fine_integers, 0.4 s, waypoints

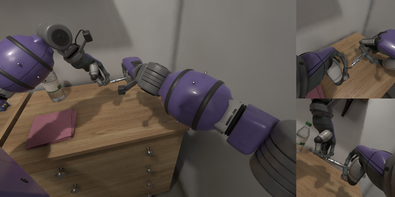R 551 357 156, 28 49 -83, 52 65 56, 1, tips 18 34 107, 20 55 109, 6 45 62, -10 43 56. L 485 410 138, -6 -49 -87, -82 -47 32, 0, tips 18 -39 106, 22 -50 108, 6 -45 64, -10 -43 57. Camera 179 43 454, 66 39 -64, 51 -86 0
55076,35696,15554,9194,27413,8750,106,1829,3398,10660,2014,5531,10853,622,4477,6210,-1000,4299,5577,48465,41018,13774,23414,-12485,2509,0,1788,-3944,10607,2206,-5039,10813,632,-4497,6364,-1022,-4294,5653

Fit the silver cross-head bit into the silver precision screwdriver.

55073,35703,15557,9193,27415,8749,16,1865,4254,10218,2071,4599,10222,623,4479,6201,-999,4290,5561,48427,40871,13788,22748,-11495,2644,0,1964,-4346,10400,2041,-4649,10512,633,-4413,6765,-1021,-4176,5902
